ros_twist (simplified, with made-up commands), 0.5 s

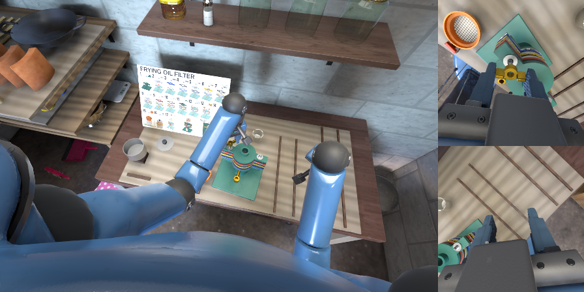R 438 -263 1111, 37 -29 -88, -62 -79 0, 50. L 524 50 1017, 0 1 -100, 52 -85 -1, 45. Base. Camera 95 13 1734, 48 10 -87, 19 -98 0

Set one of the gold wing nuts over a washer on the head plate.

right_twist: {linear: {x: 0.000, y: 0.000, z: 0.000}, angular: {x: 0.00, y: 0.00, z: 0.00}}
right_gripper: {position: 0.050}
left_twist: {linear: {x: 0.002, y: 0.001, z: -0.011}, angular: {x: -0.01, y: 0.00, z: -0.03}}
left_gripper: {position: 0.035}
cmd_vel: {linear: {x: 0.000, y: 0.000}, angular: {z: 0.000}}
